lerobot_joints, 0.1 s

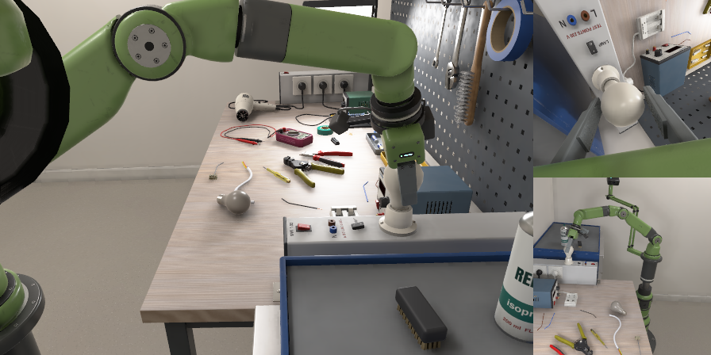R joints 33 53 48 -2 72 -10, 559 -286 1017, 41 5 -91, 68 65 35, 68. Camera 18 -557 1305, 61 67 -43, 72 -69 -4
{"j1.pos": 32.9, "j2.pos": 53.1, "j3.pos": 48.1, "j4.pos": -1.9, "j5.pos": 71.6, "j6.pos": -9.9, "grip.pos": 65}

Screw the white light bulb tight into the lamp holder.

{"j1.pos": 34.4, "j2.pos": 54.1, "j3.pos": 46.9, "j4.pos": 2.1, "j5.pos": 74.0, "j6.pos": -36.1, "grip.pos": 65}
